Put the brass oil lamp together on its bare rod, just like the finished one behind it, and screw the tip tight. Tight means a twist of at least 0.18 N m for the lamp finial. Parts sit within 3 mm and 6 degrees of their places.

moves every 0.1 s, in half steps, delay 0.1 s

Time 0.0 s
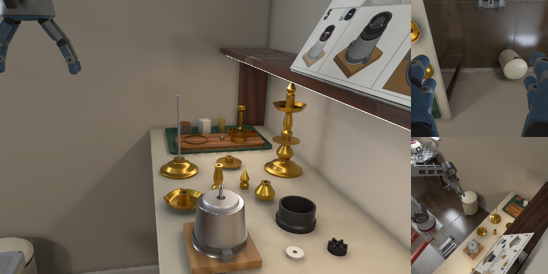C519 R413522419499600500402499481126t518426647i518574647m482574647r482426647e396435329

hold
B505500500
B517500500
B533500500
B546500501
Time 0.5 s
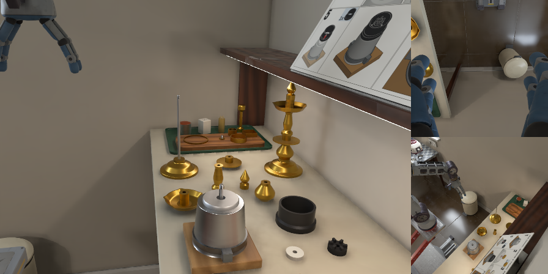C519 R412522426499600501402499481126t518426647i518574647m482574647r482426647e395435336

B553500501
B552499501
B545499500
B532500500
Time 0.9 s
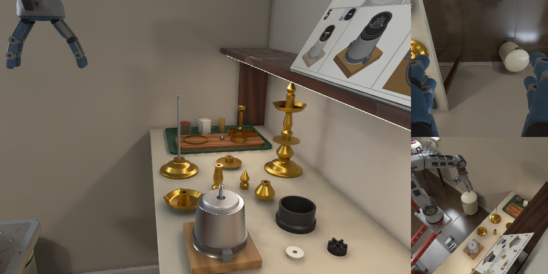C519 R408522448499600500402499481126t518426647i518574647m482574647r482426647e391435358

B516500500
hold
hold
hold
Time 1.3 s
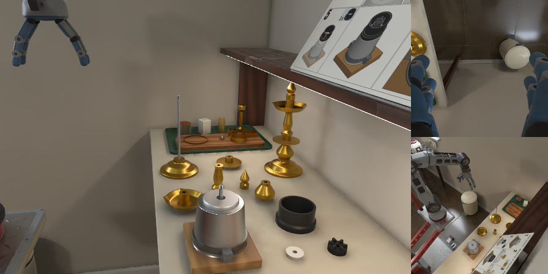C519 R407522452499600500402499481126t518426647i518574647m482574647r482426647e390435362

hold
hold
R522500499502506500500t500502500i500498500m500498500r500502500
R548500495504514500500t500506500i500494500m500494500r500506500
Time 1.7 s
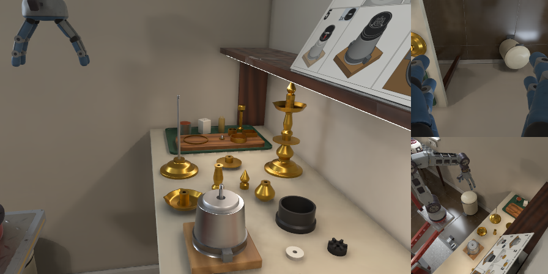C519 R408522452499600501402500482126t518426647i518574647m482574647r482426647e390435361

R574500492506524502500t500509500i500491500m500491500r500509500
R592500491508530502500t500510500i500490500m500490500r500510500
R604500492510532499500t500509500i500490500m500490500r500510500
R606500492510534497500t500507500i500490500m500490500r500510500
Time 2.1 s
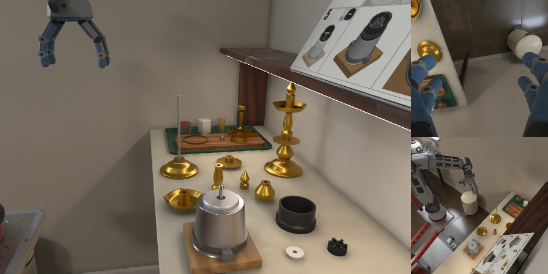C519 R425522450499600506400499500110t518437647i518563647m482563647r482437647e390435362

R608500490510536495500t500506500i500489500m500489500r500511500
R608500490508536496500t500505500i500489500m500489500r500511500
R608500492508534496500t500506500i500489500m500489500r500511500
R608502492510534495500t500507500i500489500m500489500r500511500
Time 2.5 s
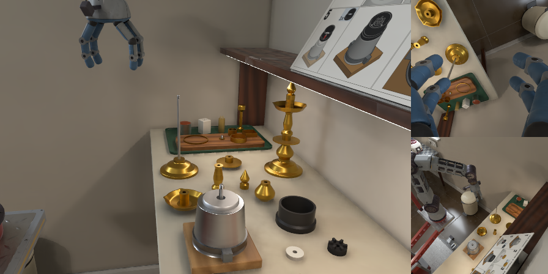C519 R448522449502599513403499526089t518445647i518550647m482550647r482450647e392435367

R608500490510534493500t500508500i500496500m500496500r500504500
R608500492508534494500t500508500i500496500m500496500r500504500
R606500492508536494500t500509500i500497500m500497500r500503500
R606502492508536494500t500500499i500493499m500493499r500507499
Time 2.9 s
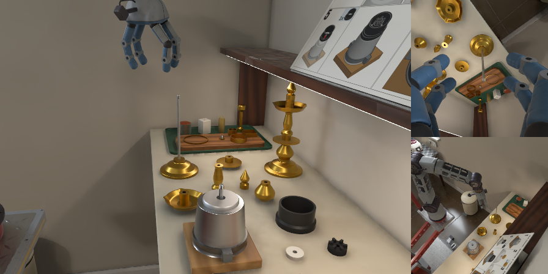C519 R472522447509598518413499550072t518455647i518543647m482543647r482457647e398435374

R606500492508534492500t500511499i500477496m500477496r500523496
R608500494508534492500t500501500i500499500m500499500r500501500
R608500492508534492500t500503500
R606502492505536490500t500498500i500511501m500511501r500489501
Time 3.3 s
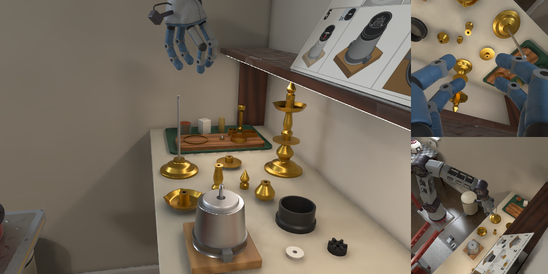C519 R496522446518596520429499571054t518461647i518531646m482531646r482469646e408437379

R598506493505536490500
R588512495505536490500
R574520496505536490500i500501500m500501500r500499500
R558528499505536490500
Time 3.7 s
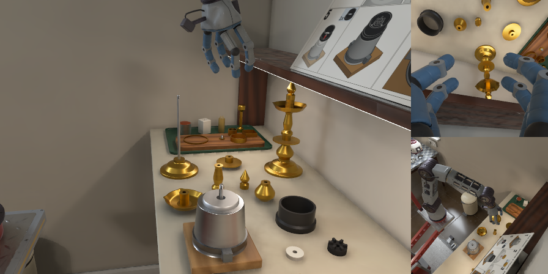C519 R517524444529594517451499587063t518460646i518539646m482539646r482461646e420440385

R546536498503534488500
R534542498503534488500
R522548501503536488500
R514552501501536488500
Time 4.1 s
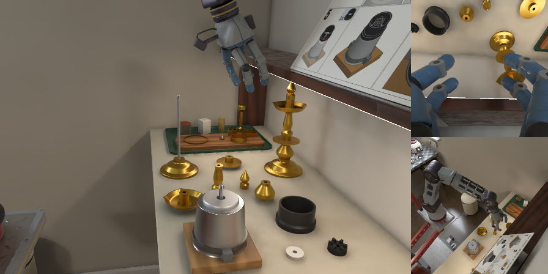C519 R527532444540591511475499597064t518460646i518540646m482540646r482460646e426443389

R508556502501536490500
R506556502501536490500
R504560504499536488500
R504558504499536488500
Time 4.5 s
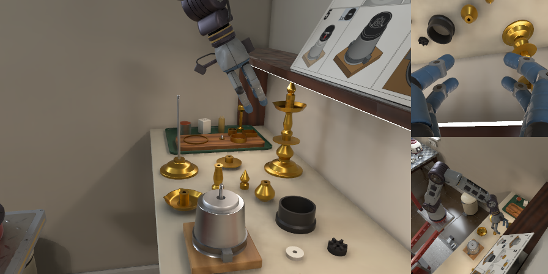C519 R529545444549587499502500600064t518460646i518540646m482540646r482460646e430445394

R504558502499536490500
R506558500497536490500
R506560502497536490500
R506560504497536490500
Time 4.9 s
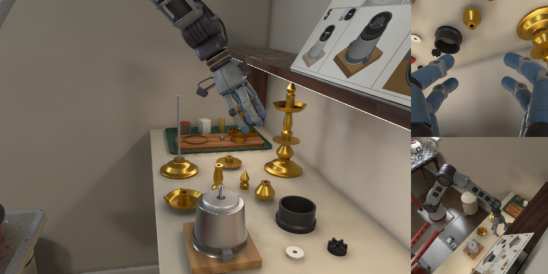C519 R530557444553583484529500596064t518460646i518540646m482540646r482460646e435451402

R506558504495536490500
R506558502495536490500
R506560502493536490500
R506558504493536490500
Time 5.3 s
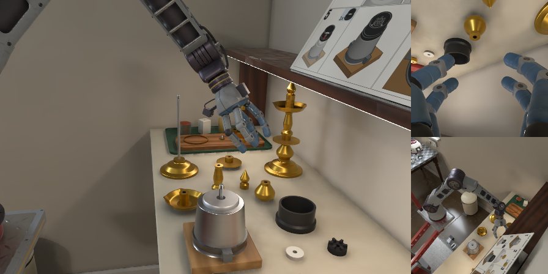C519 R531572444551578465556500583064t518460646i518540646m482540646r482460646e445463416

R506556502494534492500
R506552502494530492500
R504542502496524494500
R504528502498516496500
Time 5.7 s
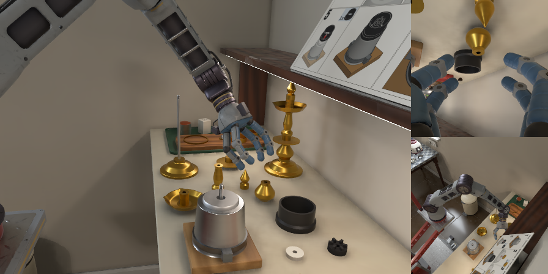C519 R532582444546574451572500569064t518460646i518540646m482540646r482460646e451473423

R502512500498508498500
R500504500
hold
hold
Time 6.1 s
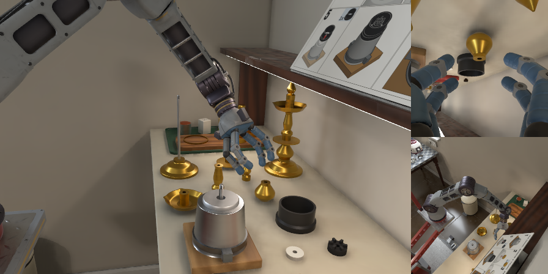C519 R532584444544573448576500565064t518460646i518540646m482540646r482460646e453477426

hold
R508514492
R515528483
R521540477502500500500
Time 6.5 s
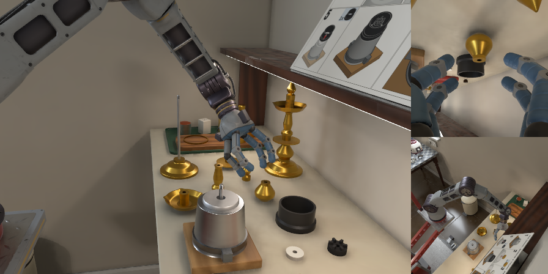C519 R534588442544573448576500565064t518460646i518540646m482540646r482460646e455479426

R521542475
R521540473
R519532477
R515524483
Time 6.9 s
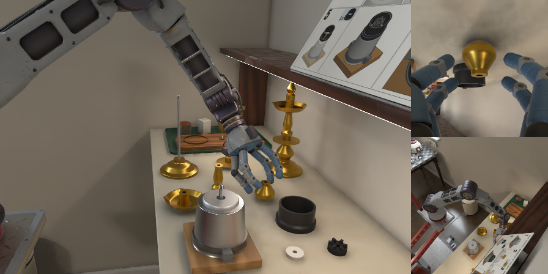C519 R538595437544573449576499565064t518460646i518540646m482540646r482460646e459482425

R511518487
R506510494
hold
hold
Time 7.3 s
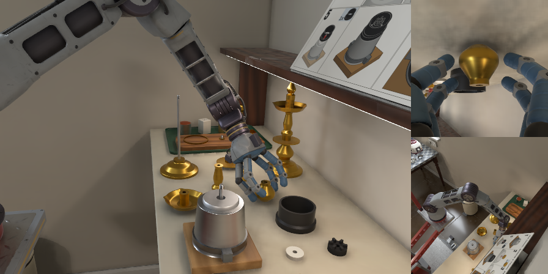C519 R540598435544573449576499565064t518460646i518540646m482540646r482460646e461485424

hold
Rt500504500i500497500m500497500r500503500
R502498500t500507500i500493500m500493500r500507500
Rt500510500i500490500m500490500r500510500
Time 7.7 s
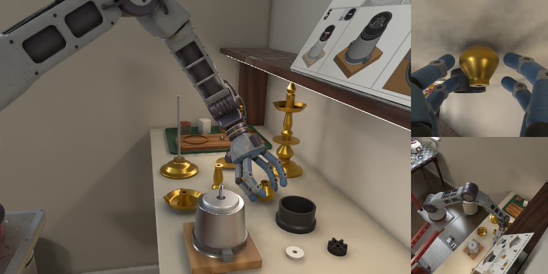C519 R540598435544573449576499565061t518462646i518539646m482539646r482461646e461485424

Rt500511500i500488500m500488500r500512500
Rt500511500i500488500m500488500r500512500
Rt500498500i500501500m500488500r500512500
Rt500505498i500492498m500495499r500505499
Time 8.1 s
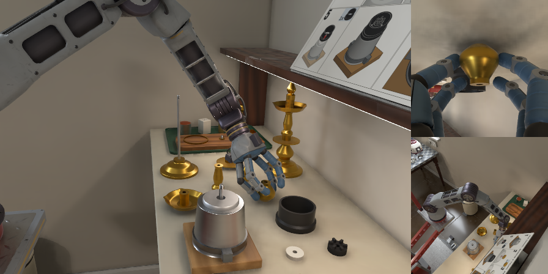C519 R540598435544573449576499565045t518469647i518531647m482525646r482475646e461485424

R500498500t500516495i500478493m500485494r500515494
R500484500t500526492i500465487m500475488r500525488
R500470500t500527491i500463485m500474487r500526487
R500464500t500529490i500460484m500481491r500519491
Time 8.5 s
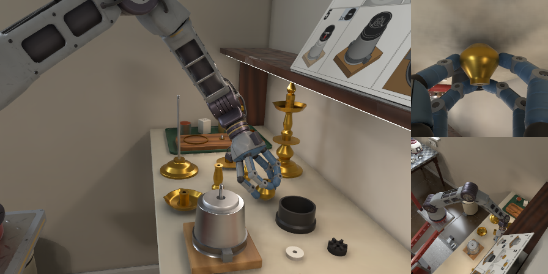C519 R540596435544573449576499565043t519471646i518530646m482506639r482494639e461484424

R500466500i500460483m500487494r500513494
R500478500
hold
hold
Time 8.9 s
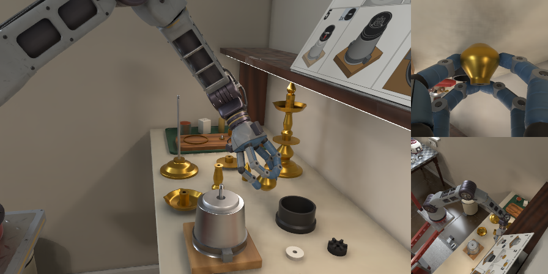C519 R540591435545573449576499565043t519471646i518530646m482505640r482495640e459480422

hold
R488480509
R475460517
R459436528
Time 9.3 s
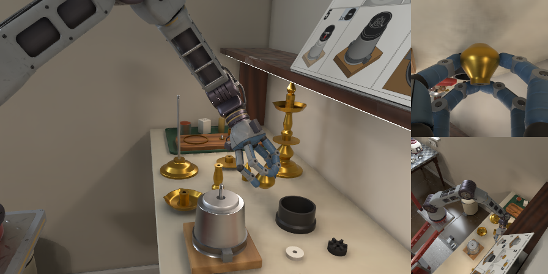C519 R539588436545573449576499565043t519471646i518530646m482505640r482495640e458479422

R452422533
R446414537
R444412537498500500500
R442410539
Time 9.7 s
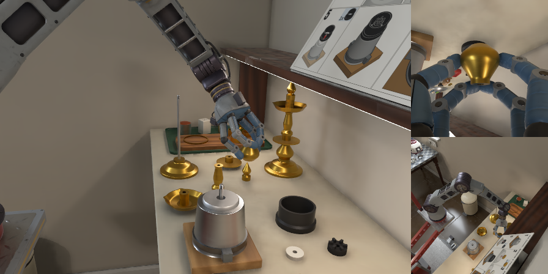C519 R528571443545573449576499565043t519472646i518530646m482505640r482495640e448469422

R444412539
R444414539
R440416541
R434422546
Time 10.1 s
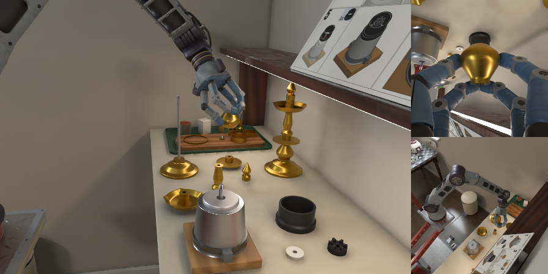C519 R515552452545573449576499566043t519472646i518530646m482505640r482495640e436460420

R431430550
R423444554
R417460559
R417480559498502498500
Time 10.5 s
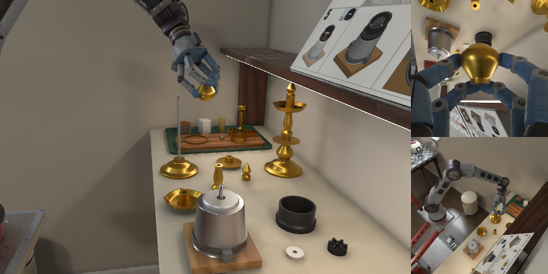C519 R499539463545573449576500566043t519472646i518530646m482505640r482495640e426456420

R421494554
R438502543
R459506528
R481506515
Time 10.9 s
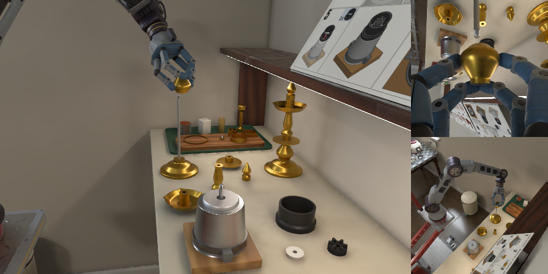C519 R484538473545572448576500565043t519472646i518530646m482505640r482495640e419457426

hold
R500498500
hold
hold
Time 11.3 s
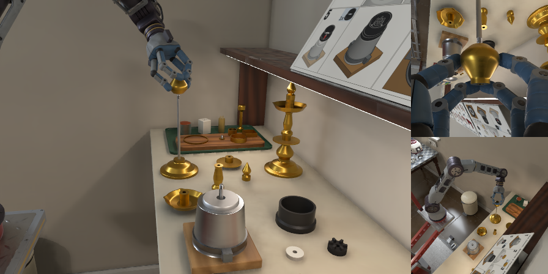C519 R482538474545572448576500565043t519472646i518530646m482505640r482495640e418457427

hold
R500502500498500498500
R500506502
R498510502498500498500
